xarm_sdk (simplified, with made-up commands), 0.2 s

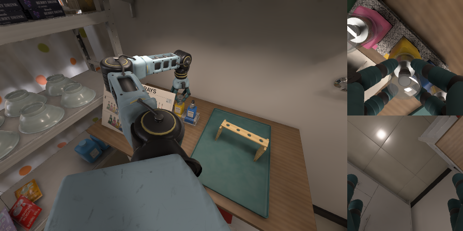R 537 -190 353, 0 0 -100, 0 100 0, 112, tips 19 -66 131, 19 66 131, -19 66 131, -19 -66 131. L 237 664 144, 0 1 -100, 100 7 0, 14, tips 19 14 129, 19 -16 130, -19 -17 130, -19 15 130. Base. Head 77 45. Camera 70 80 604, 15 69 -70, 98 -22 0
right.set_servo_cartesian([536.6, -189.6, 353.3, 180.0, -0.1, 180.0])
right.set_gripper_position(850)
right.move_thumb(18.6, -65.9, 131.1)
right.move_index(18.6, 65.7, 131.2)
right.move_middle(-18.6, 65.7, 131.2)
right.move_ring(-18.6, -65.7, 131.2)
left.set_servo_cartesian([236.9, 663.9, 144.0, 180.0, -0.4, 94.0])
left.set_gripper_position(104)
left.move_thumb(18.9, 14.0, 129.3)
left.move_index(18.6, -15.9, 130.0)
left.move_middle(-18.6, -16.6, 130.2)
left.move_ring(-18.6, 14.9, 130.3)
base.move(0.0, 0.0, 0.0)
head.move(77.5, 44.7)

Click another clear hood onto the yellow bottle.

right.set_servo_cartesian([536.1, -188.2, 354.3, 180.1, -0.1, 180.0])
right.move_thumb(18.6, -65.8, 131.2)
left.set_servo_cartesian([236.8, 665.2, 136.9, 180.0, -0.1, 93.9])
left.set_gripper_position(3)
left.move_thumb(18.9, 2.7, 125.1)
left.move_index(18.6, 3.2, 121.9)
left.move_middle(-18.6, 3.3, 122.4)
left.move_ring(-16.6, -5.2, 121.5)
base.move(0.0, 0.2, 0.0)
